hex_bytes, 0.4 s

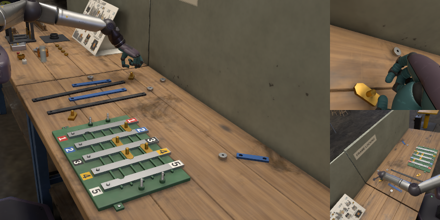R -132 650 1724, 0 100 -1, 100 0 -1, 13, tips 17 27 106, 17 67 108, 6 44 74, -10 40 66, -21 39 59. Base. Camera 702, 2 45 89, 100 -5 0

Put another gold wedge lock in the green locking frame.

8158018107E98007F0DE2800800800800800800800800800800800800800800800800800800
